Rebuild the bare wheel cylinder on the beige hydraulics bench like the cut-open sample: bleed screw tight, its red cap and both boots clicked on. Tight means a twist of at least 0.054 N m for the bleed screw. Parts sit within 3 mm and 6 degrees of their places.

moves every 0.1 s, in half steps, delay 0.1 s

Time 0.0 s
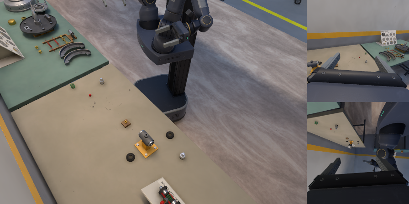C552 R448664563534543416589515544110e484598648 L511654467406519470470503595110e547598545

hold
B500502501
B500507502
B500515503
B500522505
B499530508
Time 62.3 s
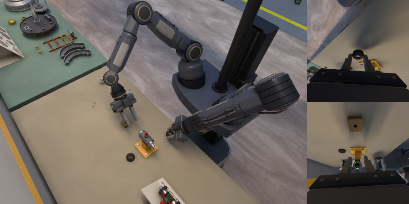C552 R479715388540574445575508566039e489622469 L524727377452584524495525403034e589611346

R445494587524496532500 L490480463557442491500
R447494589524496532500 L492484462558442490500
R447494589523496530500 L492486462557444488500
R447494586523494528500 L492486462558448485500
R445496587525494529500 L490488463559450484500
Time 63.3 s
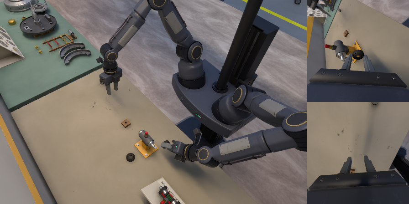C552 R450713435493599487562514577039e505607476 L518719357437559549571570508034e610628326

R447500589528494527500 L484488465563462475500
R448502588528494527500 L483490468552470477500
R448504588528494524500 L478490474541480482500
R447510586528496524500 L472490490530486487500
R449516582528496524500e484512470 L470492506519490492500
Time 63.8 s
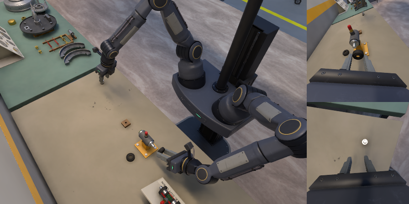C552 R435714458470595511555507583039e507606474 L512716348433547558574537556034e607632323

R461524567523496520500 L476494514509494496500
R473532549517498515500 L483498518503498498500
R487530523510498508500 L491498516
R497524507505498504500 L496498508
R501516502 L499498506
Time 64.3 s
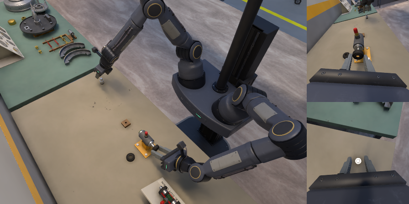C552 R427721471458587525552500586039e502610465 L507716352432545558573531561034e602634322

R503508501
R502504503
R501502502 L501498502
hold
hold
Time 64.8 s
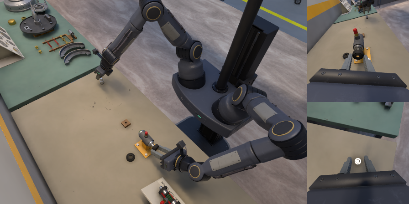C552 R427723471457587526552500586039e501612463 L507716352432545558573531561034e602634322

hold
L496500508
L488500515
L486500519
L488500518
L488500518
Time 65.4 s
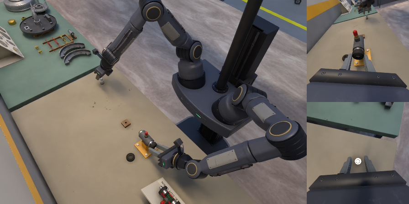C552 R427723471457587525552500586039e501612463 L504716355432545558573531561036e600634322

L488498518500500500490
L486498519500500500490
L484496523501500502490
L484496523
L486498519
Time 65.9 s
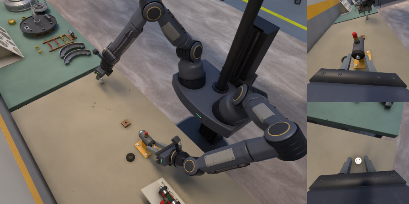C552 R427723471457587526551500586039e501612463 L503716357432545558573531561039e599635322

L490498514
L494498509
L498498504
L503498501
L503498498
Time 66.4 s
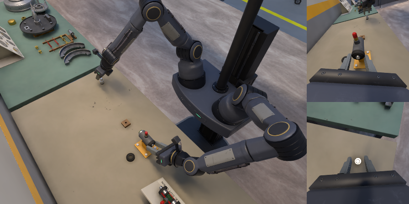C552 R427723472457587526552500586039e501612463 L503716357432545558573531561040e599635322

L507498496
hold
hold
R503514501 L507498496500500500515
R502530499
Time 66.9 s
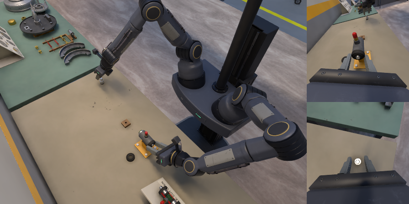C552 R427724472457587525552500586039e501612463 L503716357432545558573531561040e599635322

R502526499
R502514499
R503506501 L503498498
hold
hold
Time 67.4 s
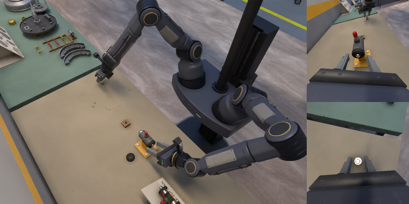C552 R427729471457587526552500586039e498615459 L503716356432545558573531561055e600635322

R503498501500500500470
hold
hold
hold
hold
hold
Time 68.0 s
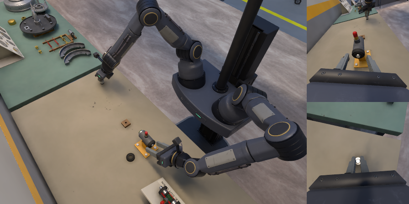C552 R427729471457587526552500586013e499615459 L503716356432545558573531561055e599635322

hold
R500498500500500500494
hold
R501500502
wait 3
R503486501496502498500 L511498491497500495500
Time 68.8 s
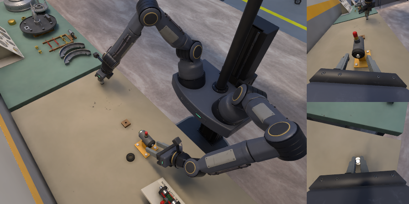C552 R427729471457587526552500586013e498615459 L503716356432545558573531561055e599635322

R505472497491502494500 L520498479492500491500
R516462477480504485500 L527496475483502482500
R530462456470504477500 L527494472477502472500
R540464434467504472500 L526484470470500467500
R549472419465506470500 L524474472470500467500
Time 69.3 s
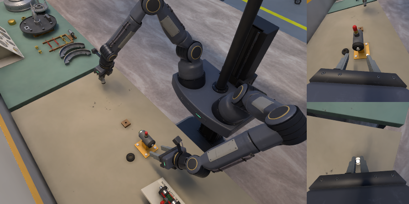C552 R431721465469594512555507583013e501610473 L509715350441562551578527556055e598625329

R553482411465506470500 L524468474478500474500
R555488410465506470500 L520466477485498481500
R555490413467506469500 L517472482491500489500
R555490410469506468500 L512478489
R556494412470506467500 L508486494
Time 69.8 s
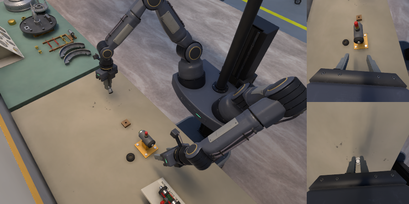C552 R445717441496598483563515576013e501610481 L514708344454579540582521553055e597611343

R555496413470506467500 L505490497
R555498413470506467500 L503494498
R556498414470504467500
R556498414472504466500
R554498415474506465500e460540498
